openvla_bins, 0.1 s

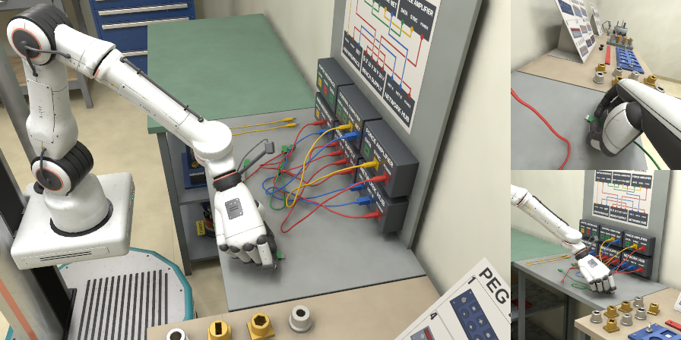R 41 198 992, 42 70 58, 6 62 -78, 1, tips 26 51 155, 26 82 156, 9 64 89, -14 62 79, -31 60 71. Base. Camera 775, -3 -78 -62

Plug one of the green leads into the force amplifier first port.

128 128 128 128 128 128 1 128 123 131 127 131 130 128 128 128 128 128 128 128 128 128 128 128 128
